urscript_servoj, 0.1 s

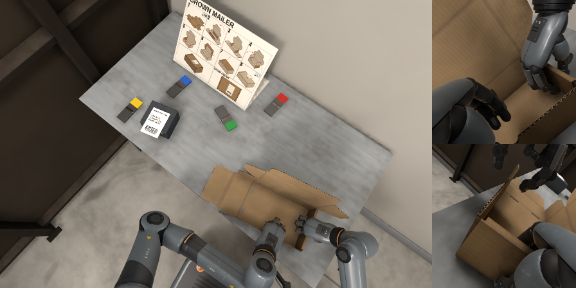R joints 24 38 -24 103 76 -84 -52, 517 -144 822, -1 0 -100, 0 100 0, 3, tips 17 44 121, 25 63 124, 6 64 123, -14 65 120. L joints 37 30 -67 129 5 -102 80, 437 -22 899, 6 0 -100, -100 3 -6, 40, tips 17 -18 123, 26 -75 124, 6 -75 124, -13 -40 67. Torso joints 629. Base. Camera 359 163 1827, 28 14 -95, 49 -87 1
servoj([0.4110, 0.6707, -0.4133, 1.8048, 1.3294, -1.4620, -0.9135]) # right
rq_move(246) # right
set_thumb([0.017, 0.044, 0.121]) # right
set_index([0.025, 0.063, 0.124]) # right
set_middle([0.006, 0.064, 0.123]) # right
set_ring([-0.014, 0.065, 0.120]) # right
servoj([0.6495, 0.5195, -1.1775, 2.2449, 0.0955, -1.7851, 1.3943]) # left
rq_move(148) # left
set_thumb([0.017, -0.018, 0.123]) # left
set_index([0.026, -0.075, 0.124]) # left
set_middle([0.006, -0.075, 0.124]) # left
set_ring([-0.013, -0.040, 0.067]) # left
set_torso([0.629])
set_base([0.000, 0.000, 0.0000])

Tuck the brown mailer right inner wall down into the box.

servoj([0.4085, 0.6692, -0.4163, 1.8007, 1.3251, -1.4573, -0.9153]) # right
rq_move(255) # right
set_thumb([0.022, 0.066, 0.110]) # right
set_index([0.024, 0.046, 0.117]) # right
set_middle([0.006, 0.050, 0.115]) # right
set_ring([-0.014, 0.061, 0.118]) # right
servoj([0.6484, 0.5207, -1.1761, 2.2453, 0.0971, -1.7833, 1.3935]) # left
rq_move(149) # left
set_thumb([0.017, -0.019, 0.123]) # left
set_middle([0.006, -0.074, 0.124]) # left
